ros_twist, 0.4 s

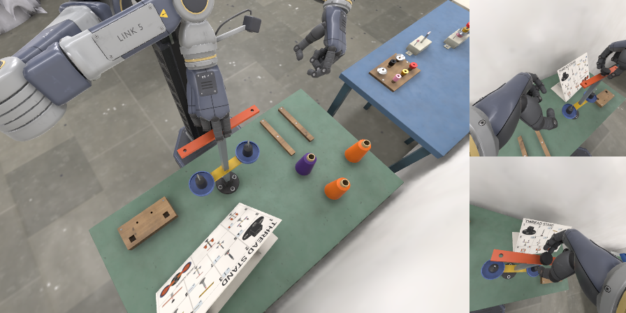R 412 -144 451, -1 0 -100, 90 -44 -1, 39, tips 15 20 124, 23 74 126, 6 74 126, -10 40 64, -21 38 59. L 415 108 462, -16 -60 -79, -96 26 0, 23, tips 17 -20 107, 17 -73 108, 6 -44 74, -10 -40 66, -21 -39 60. Base. Camera 657 -281 900, -33 23 -92, 61 79 -1

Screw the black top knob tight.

right_twist: {linear: {x: -0.003, y: -0.004, z: 0.000}, angular: {x: 0.02, y: 0.01, z: 1.83}}
right_gripper: {position: 0.039}
right_thumb: {thumb_x: 0.000, thumb_y: 0.000, thumb_z: 0.000}
right_index: {index_x: 0.000, index_y: 0.000, index_z: 0.000}
right_middle: {middle_x: 0.000, middle_y: 0.000, middle_z: 0.000}
right_ring: {ring_x: 0.000, ring_y: 0.000, ring_z: 0.003}
right_little: {little_x: 0.000, little_y: 0.000, little_z: 0.000}
left_twist: {linear: {x: -0.001, y: -0.003, z: 0.001}, angular: {x: 0.00, y: 0.00, z: 0.00}}
left_gripper: {position: 0.023}
left_thumb: {thumb_x: 0.000, thumb_y: 0.000, thumb_z: 0.000}
left_index: {index_x: 0.000, index_y: 0.000, index_z: 0.000}
left_middle: {middle_x: 0.000, middle_y: 0.000, middle_z: 0.000}
left_ring: {ring_x: 0.000, ring_y: 0.000, ring_z: 0.000}
left_little: {little_x: 0.000, little_y: 0.000, little_z: 0.000}
cmd_vel: {linear: {x: 0.000, y: 0.000}, angular: {z: 0.000}}
